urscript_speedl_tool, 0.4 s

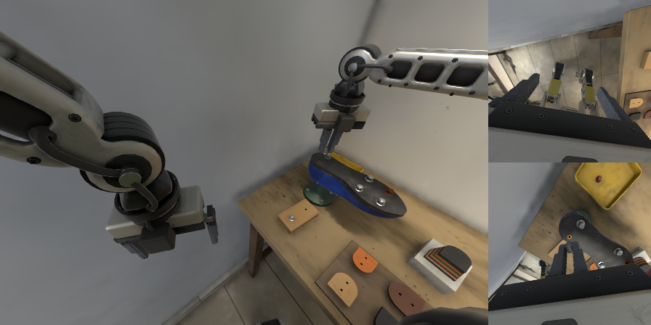R 231 289 380, 0 100 -1, 100 0 -2, 13. L -115 310 128, 0 100 0, 98 0 21, 110. Base. Camera 492, 0 67 74, 100 0 0

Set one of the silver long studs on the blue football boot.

speedl(in_tool([0.002, 0.001, 0.004, 0.01, 0.00, 0.00]), a=5) # right
rq_move(255) # right
speedl(in_tool([0.000, 0.000, 0.000, 0.00, 0.00, 0.00]), a=5) # left
rq_move(0) # left
set_base([0.000, 0.000, 0.000])
